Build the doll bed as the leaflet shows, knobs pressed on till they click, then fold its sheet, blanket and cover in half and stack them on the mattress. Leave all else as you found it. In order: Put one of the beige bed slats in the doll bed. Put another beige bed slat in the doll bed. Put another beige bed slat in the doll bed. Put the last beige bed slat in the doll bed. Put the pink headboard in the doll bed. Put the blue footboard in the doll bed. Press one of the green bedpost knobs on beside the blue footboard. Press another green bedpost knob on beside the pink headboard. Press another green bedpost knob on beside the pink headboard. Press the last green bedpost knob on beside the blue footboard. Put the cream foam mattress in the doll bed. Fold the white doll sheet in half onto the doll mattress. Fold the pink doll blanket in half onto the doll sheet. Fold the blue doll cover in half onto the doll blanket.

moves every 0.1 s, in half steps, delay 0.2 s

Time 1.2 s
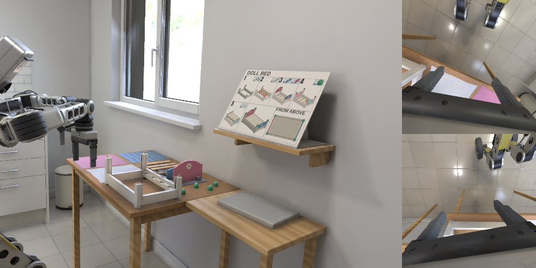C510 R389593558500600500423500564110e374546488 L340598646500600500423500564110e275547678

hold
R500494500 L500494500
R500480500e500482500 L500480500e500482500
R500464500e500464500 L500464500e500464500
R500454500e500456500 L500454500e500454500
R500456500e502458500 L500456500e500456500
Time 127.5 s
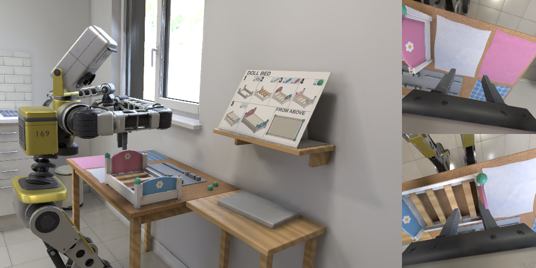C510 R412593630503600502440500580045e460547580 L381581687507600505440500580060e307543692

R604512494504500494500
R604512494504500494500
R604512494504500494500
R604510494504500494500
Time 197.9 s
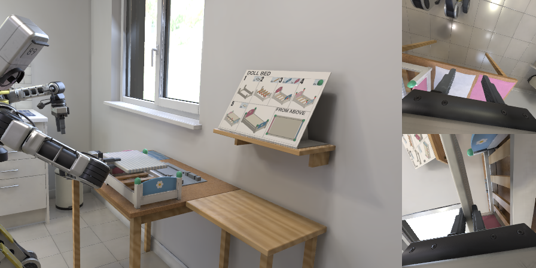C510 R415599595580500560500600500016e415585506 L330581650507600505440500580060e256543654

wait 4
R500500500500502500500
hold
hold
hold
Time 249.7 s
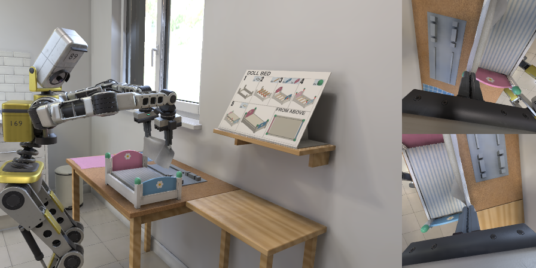C510 R466580607504597524579483559002e415532541 L437580646509598517420517442003e380527686

hold
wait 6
R504502504 L504504508502498500500
R508504506502500498500 L508508510502498498500
R516510512504500494500 L516514516504500496500
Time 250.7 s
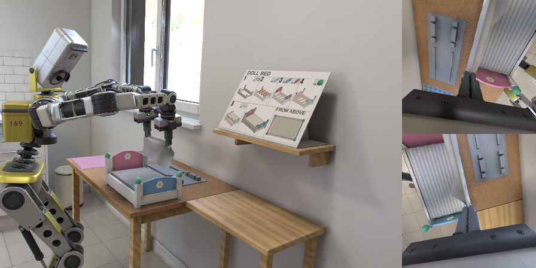C510 R466580607504597524579483559002e415532541 L437580646509598517420517442003e380527686

R524514517504500492500 L521518523506500494500
R531520525506500492500 L529522529508500492500
R535522529508500490500 L535526533508500490500
R539526529508502488500 L539530535508500488500
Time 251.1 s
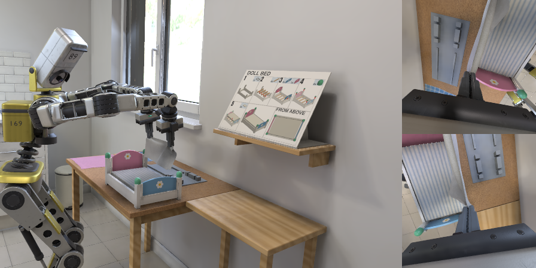C510 R469582609506596526578479558002e416533543 L440582648512597519421521442003e381528686

R539528529506502488500 L537532533508500490500
R533532527506500490500 L531536529508500490500
R526534521506500490500e506510514 L525540525508500492500
R516534512506500492500e502512502 L516540516506500494500
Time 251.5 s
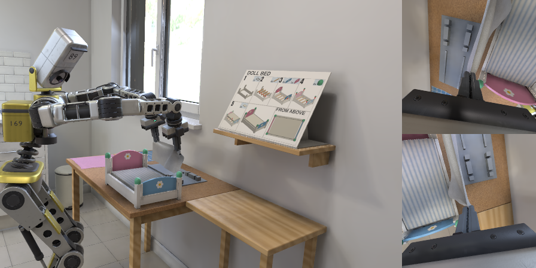C510 R477588615513594531577471557002e418537548 L448587654519595524423529443003e382531686

R508536506504500494500 L508540510504500496500
R502538502 L502540506
R498536500502502498500 L498540504502498498500
R494532496502500498500 L492538500502498498500
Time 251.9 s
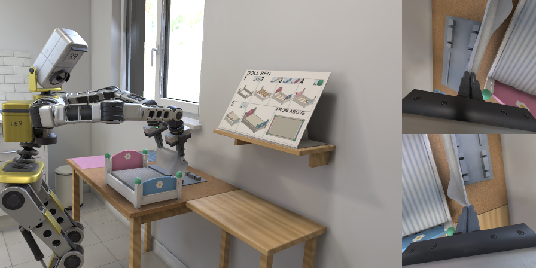C510 R481596618518592535575465556002e419540549 L452595657523593528424535445003e383535686

R488530492502500498500 L486534496502500498500
R480524486 L480528492
R476518481 L476524487502500500500
R474514479 L472518483
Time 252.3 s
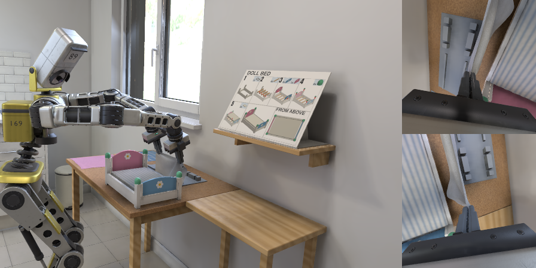C510 R480603617519591536575463555002e419543547 L451603656525593528425537445003e383538686

R472514479 L470516483
R472512479 L472516483
R472510479 L472516483
R472510479 L470516483
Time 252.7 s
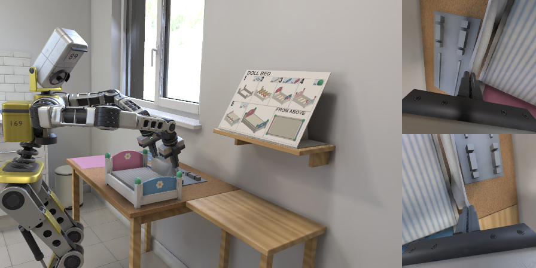C510 R474607613519591536575463555002e417544540 L445607652525592529425537445003e383539687

R472510479 L470516483
R472512479 L470516483
R472512479 L470516481
R472510479 L470516483
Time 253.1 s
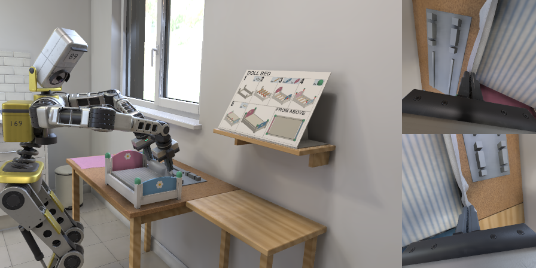C510 R468610608519591536575463555002e414545534 L440609648525592529425538445003e383539686

R472510479 L472516483
R474510479e485496476 L472514483
R474510479e485492478 L470512483
R474506479e483498476 L470512483e502496488
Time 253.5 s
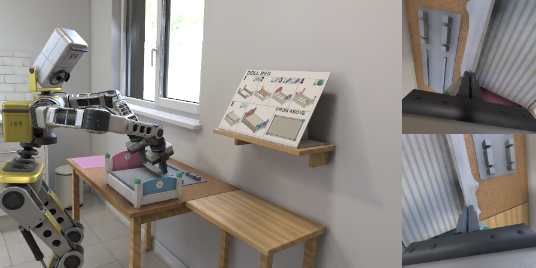C510 R463613604519591536575463555002e410546528 L434612643525592529425537445003e383540685

R472506479 L472512483
R474506479 L472510483
R474508479 L472510483
R474506479 L472508483
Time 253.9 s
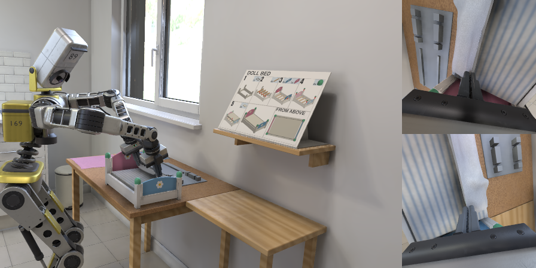C510 R457614599519591536575463555002e407545522 L428614639525592529425538445003e384539683

R474504481 L472510483
R474504481 L472510485
R474506479 L472510485
R474506479 L472508483
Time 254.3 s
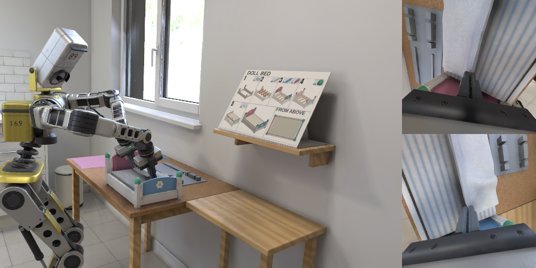C510 R452616595519591536575463555002e403546518 L423616634525592529425538445003e384539681

R476506481 L472508483
R478504483 L474508485
R480504486 L478508487
R486502490 L484506492
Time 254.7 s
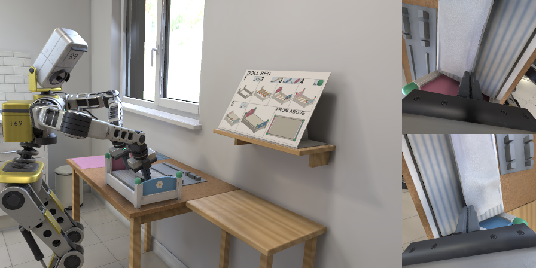C510 R446618591519591536575463555002e398547513 L417617630525592529425538445003e384540679

R492502492 L490504496
R496500496 L494504500
hold
hold
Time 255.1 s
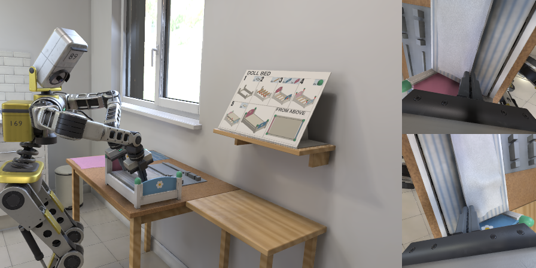C510 R443618589519591536575463555002e396548510 L414618628525592529425538445003e384540677

L498502504
hold
hold
hold
hold
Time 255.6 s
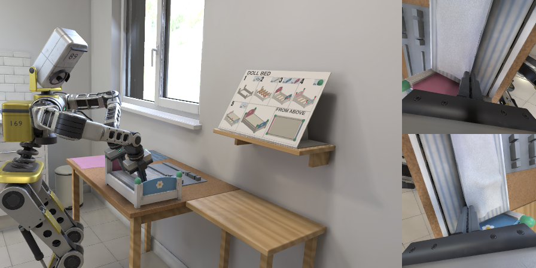C510 R443618589519591536575463555002e395548510 L414618628525592529425537445003e384540677

hold
R500498500500500498510 L498502504502500500510
R498498500500500498509 L496502504500500500508
R496498500 L496500500
R496498500500500500511 L498500498500500500511
R496500498 L496500496
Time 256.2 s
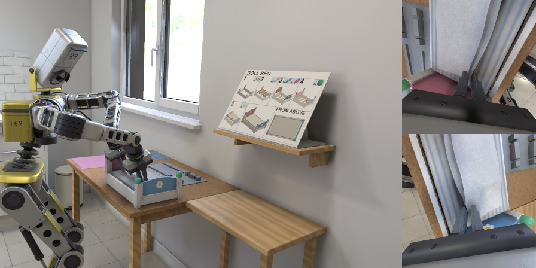C510 R443618588520591536574462555011e395548510 L414618628525592529425538445011e384540677

R494498498500500502508 L496498496500500502508
R492492496 L494492496
R492484494500500502504 L492484494500500502505
R492478494498500502500 L490478494498500502500
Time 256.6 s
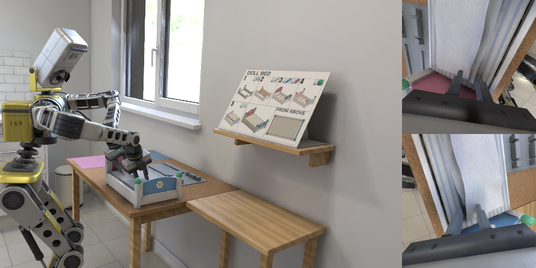C510 R442618588519591536575463555030e394548509 L413618627525593529425537445029e384540677

R490476494498500502505 L490478492498500502505
R490472494498500502500 L490474494498500502500
R490468494496500504504 L490466494496500504504
R494454498494500506500 L494454498494500506500
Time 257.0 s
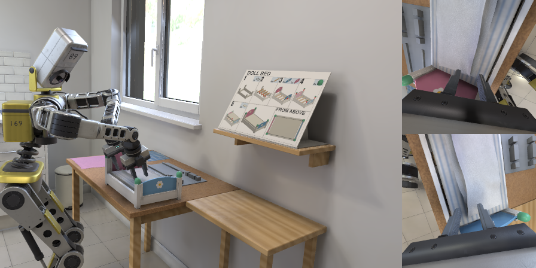C510 R440613586518592535575464556039e392547508 L411613626523593528425535445039e384538677

R498444502492502508503 L496446500492500508503
R500438504490502508500e516472514 L500438502490500508500
R500438504488500510500 L500436504488500510500
R500442504488500510500 L500442506490502508500
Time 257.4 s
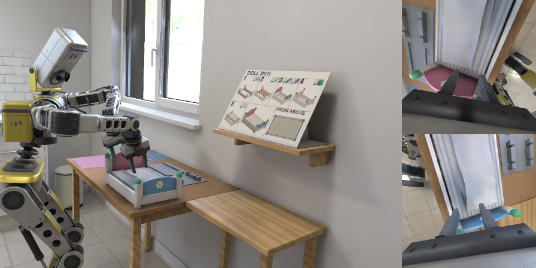C510 R439603586514594530577470557046e392545508 L409603625519595523423529443046e383534680

R500448504490500508504 L502450506492502508503
R500458502494502506500 L500458502494500506500
R502468502496502504500 L502468502494500504500
R500480502496500502500 L500480502
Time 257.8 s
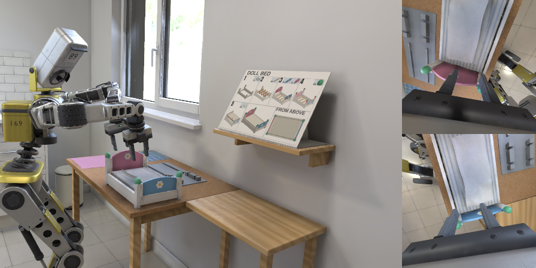C510 R439590587508597523579480558050e397539512 L410590626514598516421520442049e381529686

R500488502 L500488502498500502500
L500494500
hold
R500500500
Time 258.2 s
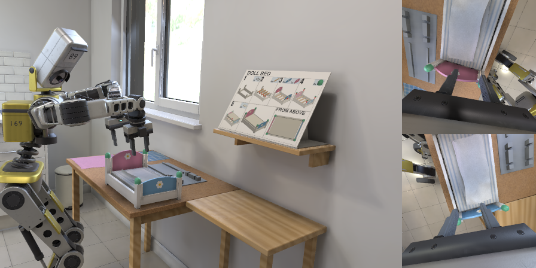C510 R439586587507598520579482558050e398537514 L410586627512598513421518442049e380528688

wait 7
B500500506
B500500518
B500500532
R502500502 L500500502 B500500544
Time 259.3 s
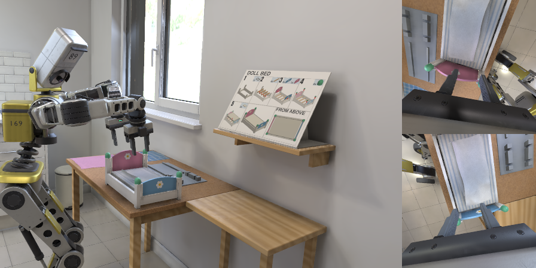C510 R439586588507598521578482559050e399537514 L410586628512598513421518441049e380528688

L500500502 B500500555
R500500502 B500500563
B500500570
R500500502 B500500574
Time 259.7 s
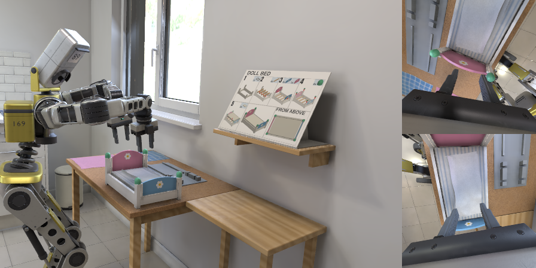C510 R442586606504598521569482570050e411537525 L407586641510598515431518430049e370528695

B500500575
B500500574
B500500570
B500500563
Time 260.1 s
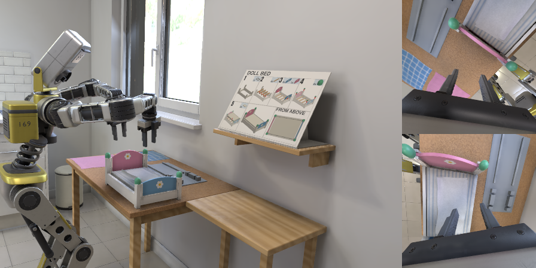C510 R441586634499598522552482584050e428537548 L399586660506598517448518416049e351528705

B500500554
R500500498 B500500544
B500500532
R500500498 B500500518
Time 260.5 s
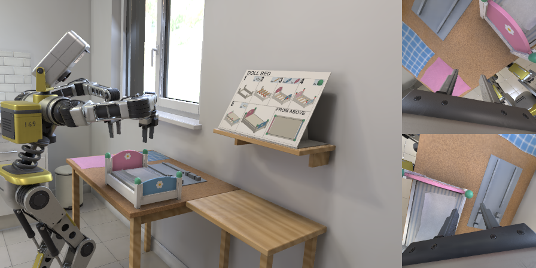C510 R435586657495598521536482592050e439537571 L389586674503598517464517408049e333528710

hold
R502500498 L502500498
hold
R500500500498500500500 L500500500
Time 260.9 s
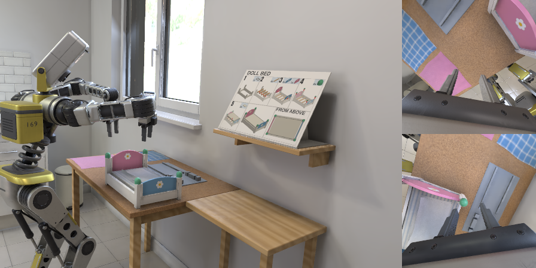C510 R433586662494598521532482593050e442537579 L387586678502598518468517407049e327528711

hold
hold
hold
hold
